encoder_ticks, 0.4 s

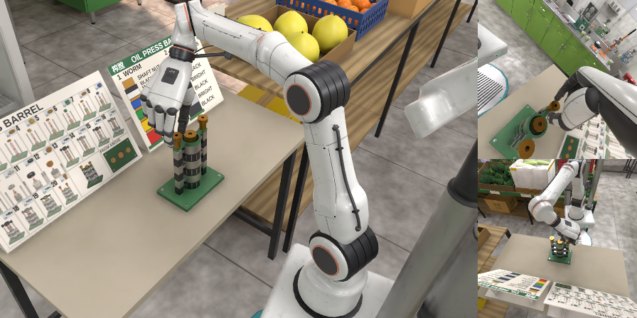R joints 26 20 78 -10 124 -161, 549 -116 238, 1 0 -100, -4 100 0, 20, tips 21 37 177, 22 95 178, 9 61 105, -14 57 94, -31 56 85. Torso joints 406. Base. Camera 73 635 959, 27 -69 -67, -91 -41 6
2343,2273,2935,1932,3454,220,20,21,37,177,22,95,178,9,61,105,-14,57,94,-31,56,85,406,0,0,2048

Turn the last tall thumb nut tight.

2341,2276,2930,1927,3459,227,14,22,42,177,22,89,178,9,62,104,-14,57,93,-30,55,84,406,0,0,2048
